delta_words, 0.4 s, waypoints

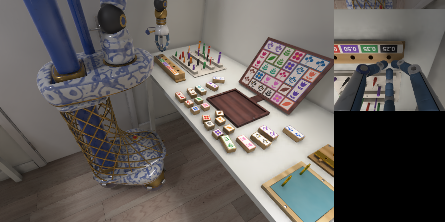R -36 420 1096, 0 100 0, 7 0 100, 10, tips 0 -13 147, 11 6 147, -11 7 146. Base. Camera 1312, -1 65 76, 100 2 0

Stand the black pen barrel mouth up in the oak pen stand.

R right 0 open 1t500500500i500500500m500500500 B500500500
